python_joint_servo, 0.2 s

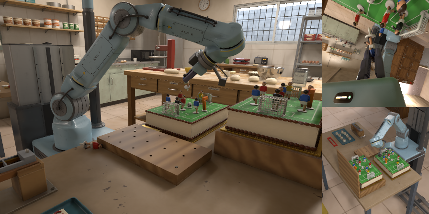R joints -23 35 2 72 -47 156 102, 452 245 187, -74 1 -67, 40 -79 -46, 10. Torso joints 435. Base. Camera 864 -382 286, -62 73 -27, 76 65 1
arm.servo_j([-0.407, 0.617, 0.035, 1.255, -0.824, 2.731, 1.788])
arm.gripper.move(0.010)
torso.move(0.435)
base.move(0.000, 0.000, 0.000)

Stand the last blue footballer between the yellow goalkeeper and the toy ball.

arm.servo_j([-0.510, 0.662, -0.041, 1.217, -0.763, 2.746, 2.084])
arm.gripper.move(0.000)
